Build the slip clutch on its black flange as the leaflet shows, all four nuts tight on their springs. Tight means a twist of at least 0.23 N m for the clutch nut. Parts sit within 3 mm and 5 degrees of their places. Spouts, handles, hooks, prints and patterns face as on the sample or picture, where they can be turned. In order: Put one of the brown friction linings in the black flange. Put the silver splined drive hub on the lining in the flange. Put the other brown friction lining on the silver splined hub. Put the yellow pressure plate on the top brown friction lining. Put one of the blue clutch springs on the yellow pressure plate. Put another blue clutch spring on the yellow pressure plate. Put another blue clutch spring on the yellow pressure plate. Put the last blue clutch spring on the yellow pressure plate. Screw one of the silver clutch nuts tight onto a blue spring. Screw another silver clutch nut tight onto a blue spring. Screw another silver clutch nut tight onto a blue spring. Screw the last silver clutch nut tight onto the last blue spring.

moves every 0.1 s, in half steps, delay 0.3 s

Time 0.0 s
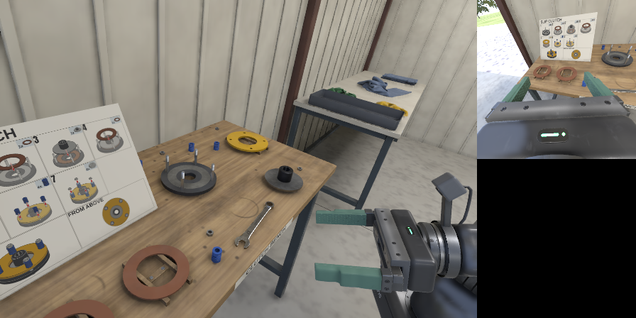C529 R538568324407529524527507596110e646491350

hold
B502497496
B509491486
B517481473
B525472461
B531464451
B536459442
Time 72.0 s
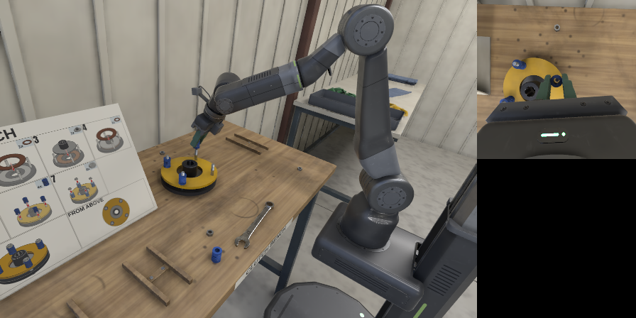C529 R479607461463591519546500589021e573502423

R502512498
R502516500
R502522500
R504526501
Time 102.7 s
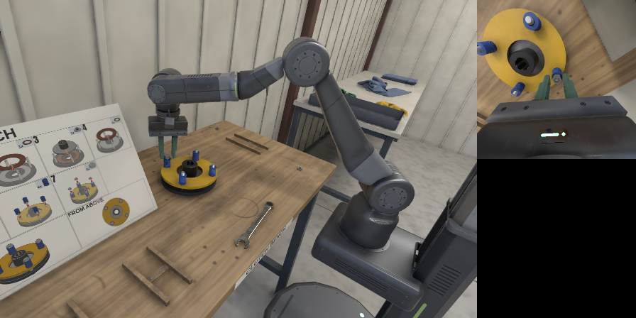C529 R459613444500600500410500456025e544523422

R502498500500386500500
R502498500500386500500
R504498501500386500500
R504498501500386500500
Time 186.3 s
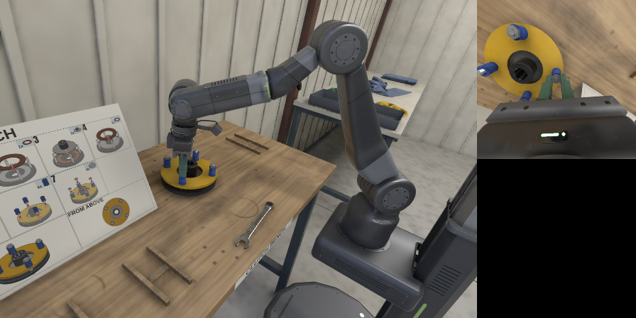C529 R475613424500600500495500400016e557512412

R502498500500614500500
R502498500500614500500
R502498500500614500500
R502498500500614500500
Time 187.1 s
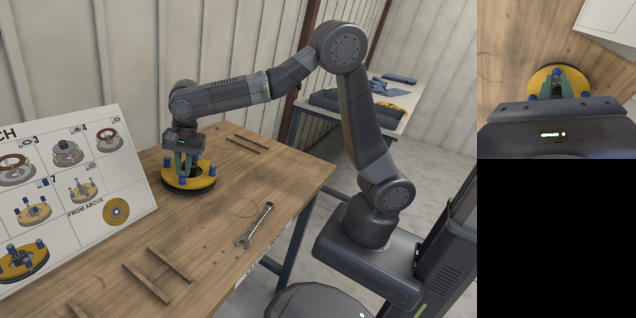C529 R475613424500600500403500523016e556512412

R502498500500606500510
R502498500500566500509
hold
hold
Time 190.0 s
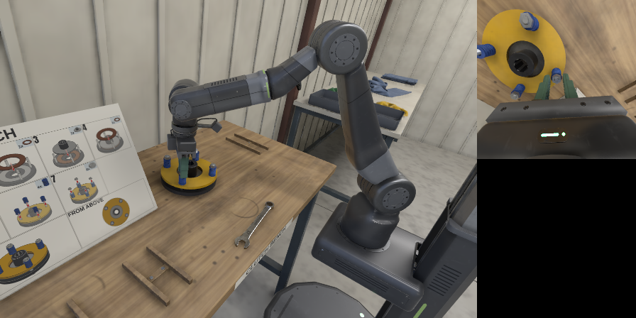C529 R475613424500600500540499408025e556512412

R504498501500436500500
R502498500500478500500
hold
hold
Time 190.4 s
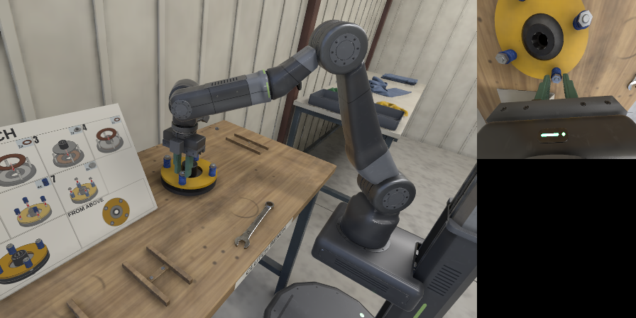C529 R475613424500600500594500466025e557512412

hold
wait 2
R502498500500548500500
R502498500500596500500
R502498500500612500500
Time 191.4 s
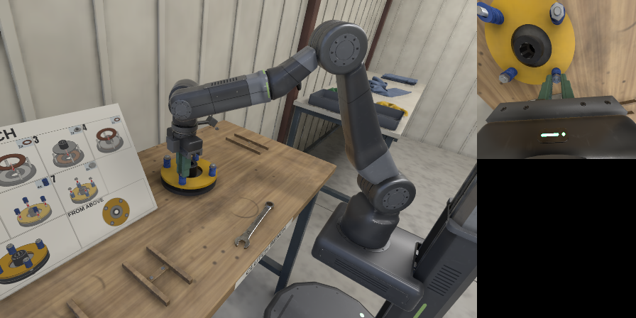C529 R475613424500600500560500420016e556512412

R502498500500614500500
R502498500500614500500
R502498500500614500500
R502498500500614500500
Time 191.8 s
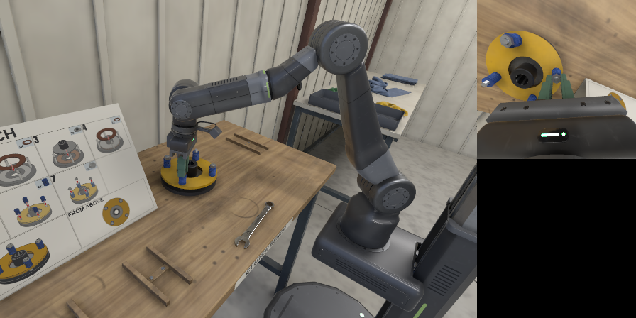C529 R475613424500600500477500403016e557512412

R502498500500616500500
R502498500500616500500
R502498500500614500500
R502498500500614500500
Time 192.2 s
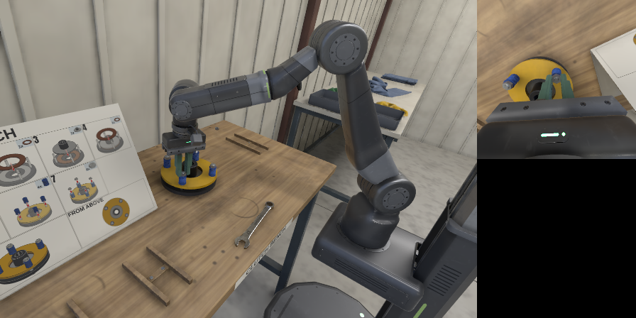C529 R475613424500600500411500454016e557512412

R502498500500610500500
R502498500500590500500
R502498500500568500500
R502498500500552500500
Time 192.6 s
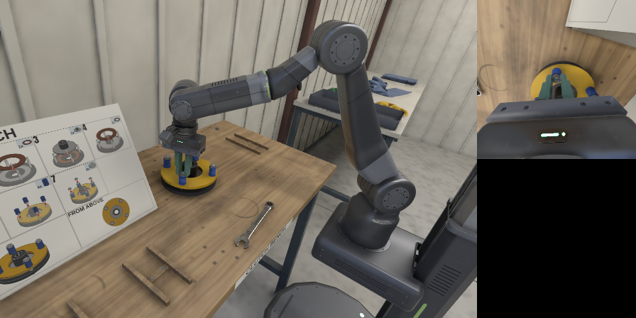C529 R475613424500600500408500539016e556512412

R502498500500542502500
R502498500500532502500
R502498500500522500500
R502498500500514500500
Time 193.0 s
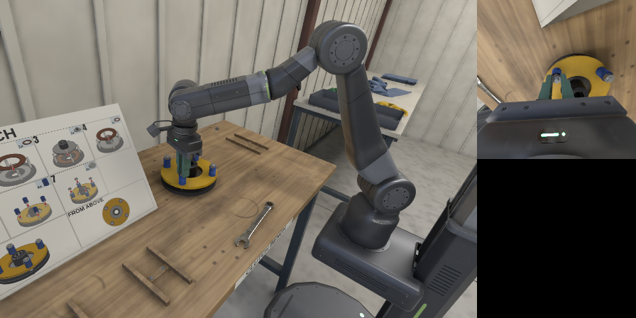C529 R475613424500600500436500577016e556512412

hold
hold
R502498500500502500510
R502498500500502500509
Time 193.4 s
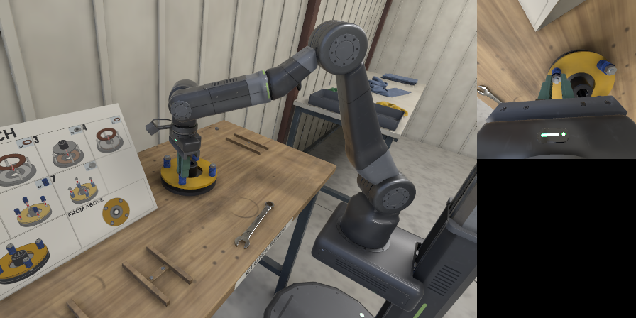C529 R475613424500600500447500585016e556512412

hold
hold
R504496501
R504482501
R503466505500498502500
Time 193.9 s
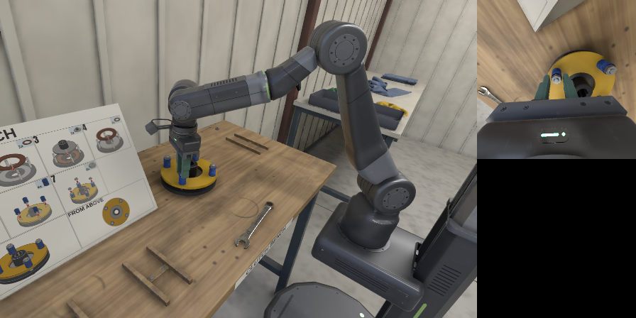C529 R475613424500600500448500585025e556512412

R505456521500490502500
R509456542500480500506
R512468573500464500500
R516484600500452500500
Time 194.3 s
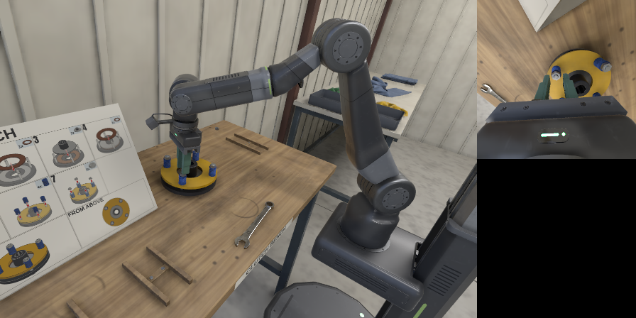C529 R475609424499600500446500584025e558511412

R517500616500444500500
R519510621500440500500
R519518621500440500500
R519520621502440500500
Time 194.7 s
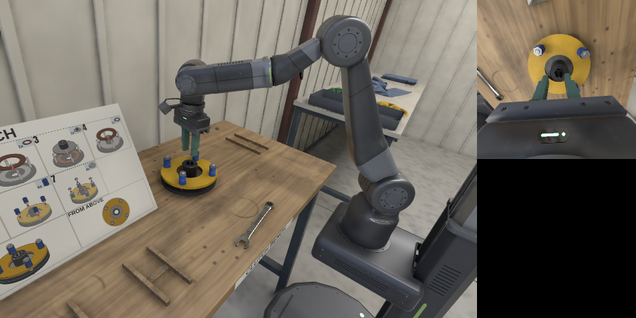C529 R477603439500600500428500569031e561509419

R519524621502440500500
R519524619500440500500
R519524619500440500500
R517522618502440500500
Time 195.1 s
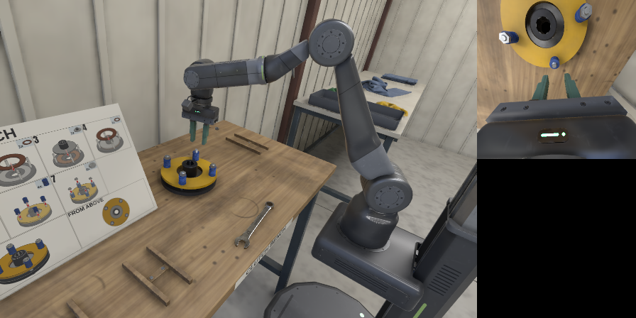C529 R481608469500600500403500524031e558512431

R517524618502440500500
R519524619502440500500
R519524621500440500500
R517524618500440500500
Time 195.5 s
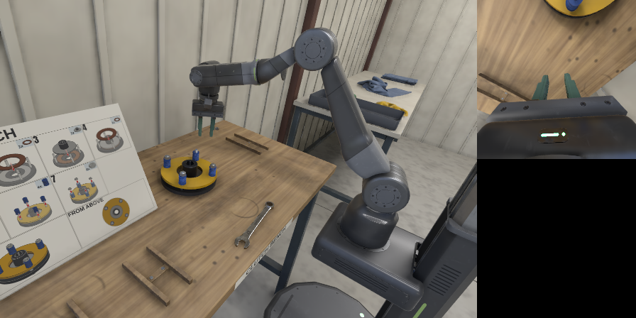C529 R485613496500600500402500479031e555518444

R517524618502440500500
R518522614502442500500
R517520604500448500500
R514518589500454500500
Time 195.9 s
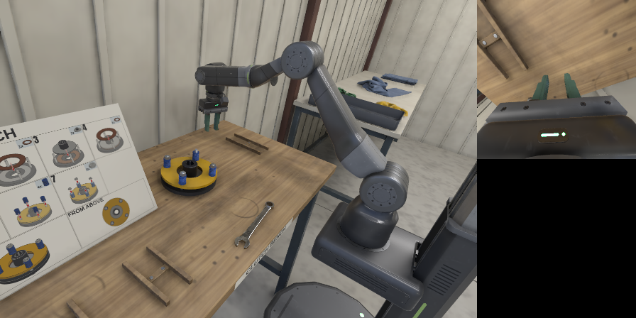C529 R488618519500600499418500443031e552528460

R510514573502462502500
R509512556502470502500
R508506538502480500500
R505504521500488500500
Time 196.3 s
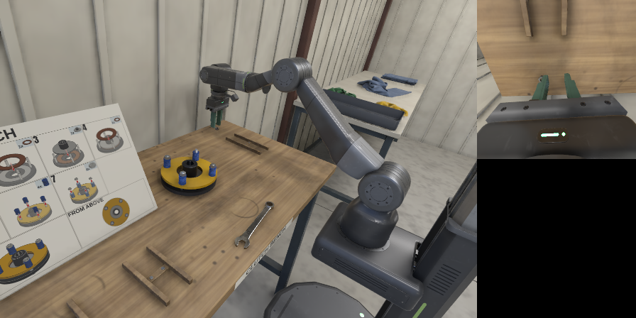C529 R492624545500600499450499413031e550542474

R501500508
hold
hold
hold
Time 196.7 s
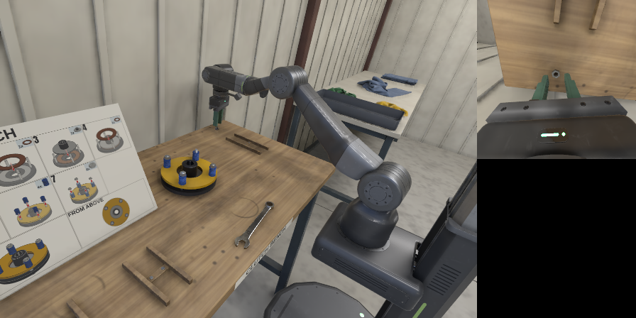C529 R493625552500600499463499407031e549550480

hold
hold
R499498496
hold
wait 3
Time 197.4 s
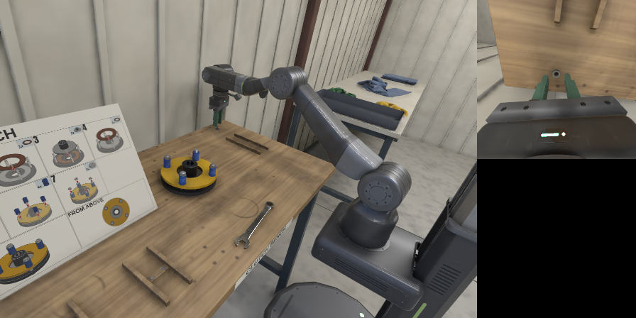C529 R492625552500600499462499407031e549550480

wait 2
R504506499502494500500
R506516499502488500500
R504520499500490500500
R502520498
R500514498
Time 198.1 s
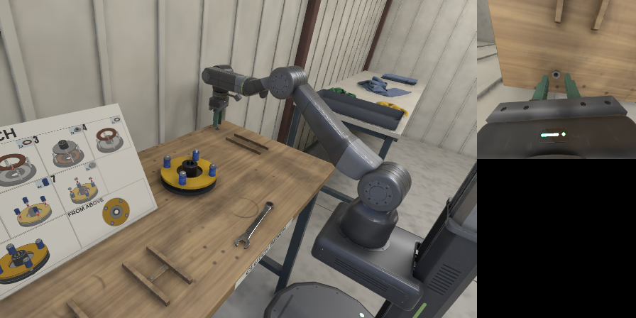C529 R493627552500600500465500406031e549550480

R502506498500500500469
R502502498
R500502498
hold
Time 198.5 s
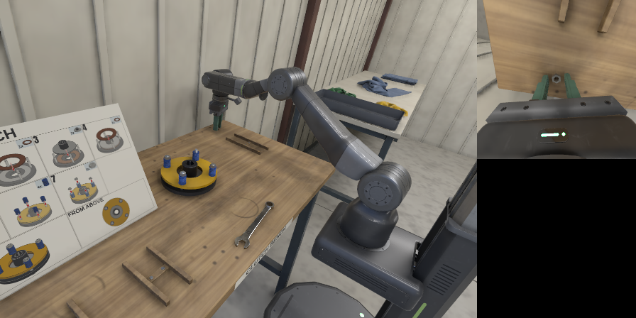C529 R493631552500600500468500405031e549551481

hold
R502498498
hold
hold
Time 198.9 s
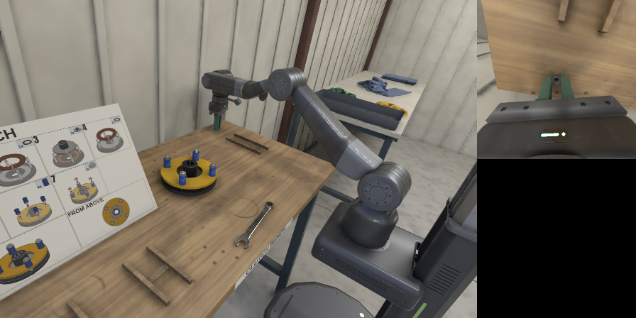C529 R493631552500600499468499405016e549551481

hold
R501488496502498500500
R500478490502492500500
R497474469500474500500
R495478446500452500500
R490474423500428500500
R487472405500412500500
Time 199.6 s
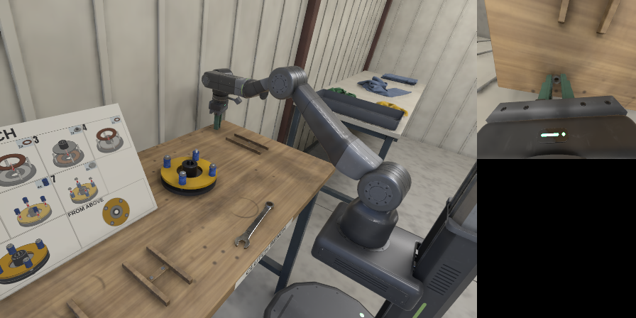C529 R493629551500600500471500404016e549549480

R485470394500402500500
R485470392500398498500
R488470391500396498500
R488470391498396500500
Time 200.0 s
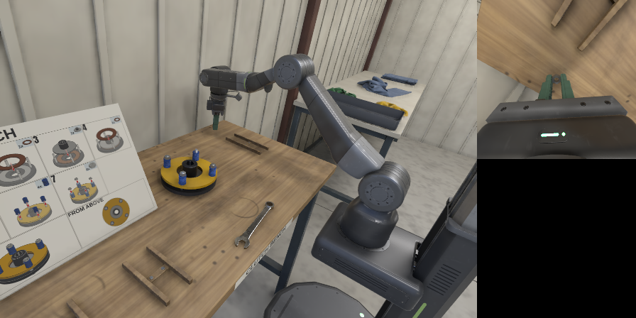C529 R491625539500600500513500401016e550537470

R486470390498396500500
R485470392500396500500
R485470392500396500500
R487470393498398500500
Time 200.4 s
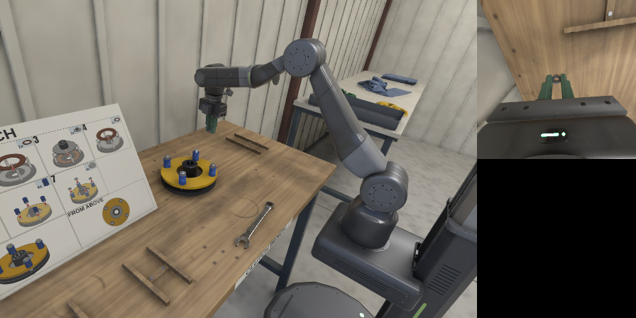C529 R487618512500600500585500447016e553525455

R487472394498400500500
R488472399498402500500
R489478409500412500500
R491486421500426500500
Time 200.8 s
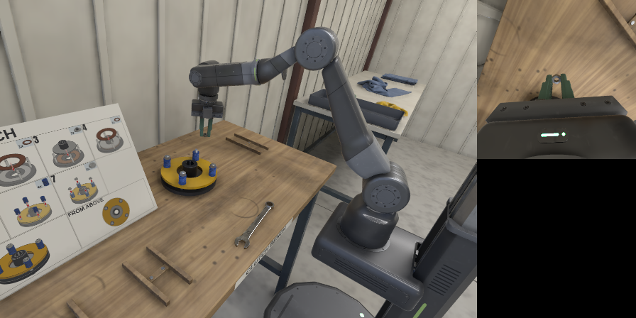C529 R484612491500600501599500513016e556517442

R494496438498440500500
R496504453498454500500
R497510471500472502500
R500514486500486502500
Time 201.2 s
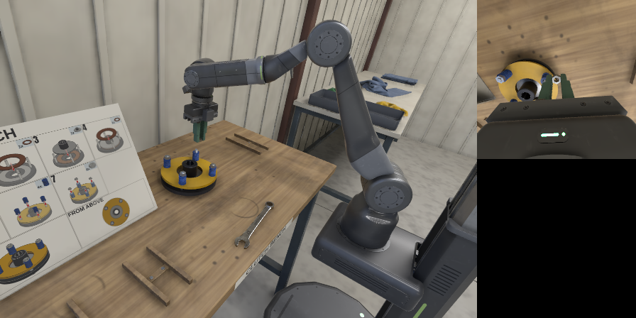C529 R481607468500600501562499578016e558512431

hold
R502502500
hold
R502498500500500500500
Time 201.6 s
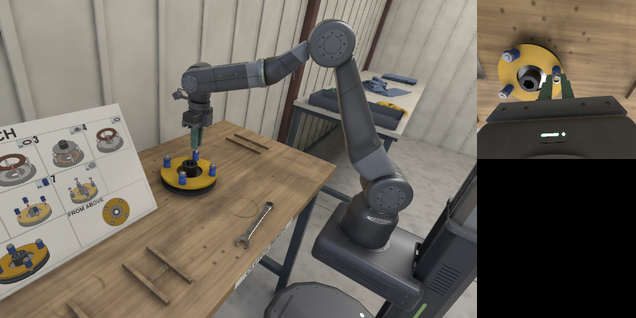C529 R480609460500600500541500591016e558512428

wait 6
R504498503
hold
hold
hold
hold
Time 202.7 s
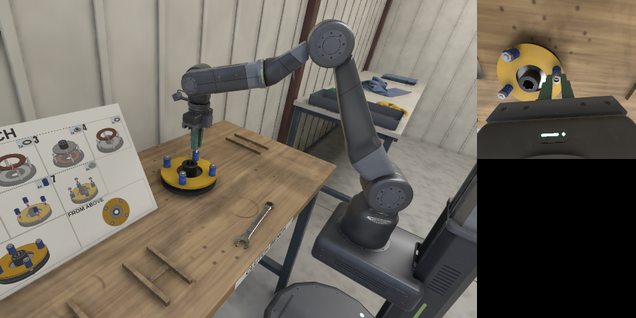C529 R480610461500600500541500591016e558512429

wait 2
R504500501
R504502501
R502504500
R502508498
R502508498
R502506500
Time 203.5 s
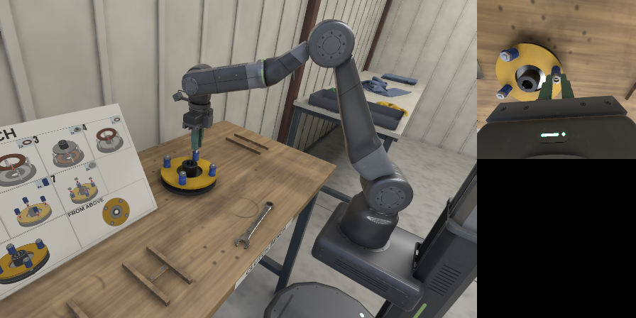C529 R480610461500600500541500591016e558512429

R504504501
R504504501
hold
hold
